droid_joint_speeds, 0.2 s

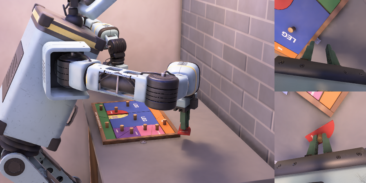R joints 113 54 -93 110 86 -85 -74, 477 -262 78, 0 0 -100, 76 65 0, 14. L joints 135 61 -119 137 -94 74 95, 354 253 79, 0 0 -100, -36 93 0, 34. Torso joints 399. Base. Camera -120 -1531 696, 29 90 -33, 95 -31 0

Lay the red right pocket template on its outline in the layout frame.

[-0.04, -0.37, 0.02, 0.46, -0.08, -0.07, 1.79, 1.00, 0.08, 0.51, -0.03, -0.27, 0.07, 0.15, -0.76, 0.69, -0.002, 0.000, 0.000, 0.00]
